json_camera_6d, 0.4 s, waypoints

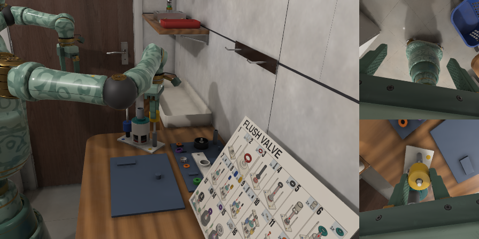R -92 -23 1151, -3 91 40, -16 39 -91, 37. L -501 -220 1431, -3 91 40, 73 30 -61, 110. Base. Camera 594, 3 -91 -40
{"right": {"position": [-0.092, -0.023, 1.151], "rotation": [0.986, 0.092, -0.136, -0.162, 0.393, -0.905], "gripper": 0.037}, "left": {"position": [-0.501, -0.220, 1.431], "rotation": [0.681, -0.276, 0.678, 0.731, 0.297, -0.614], "gripper": 0.110}, "base": [0.000, 0.000, 0.000]}

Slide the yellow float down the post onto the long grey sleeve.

{"right": {"position": [-0.094, 0.017, 1.169], "rotation": [0.987, 0.090, -0.136, -0.160, 0.397, -0.904], "gripper": 0.032}, "left": {"position": [-0.501, -0.220, 1.431], "rotation": [0.681, -0.276, 0.678, 0.731, 0.297, -0.614], "gripper": 0.110}, "base": [0.000, 0.000, 0.000]}
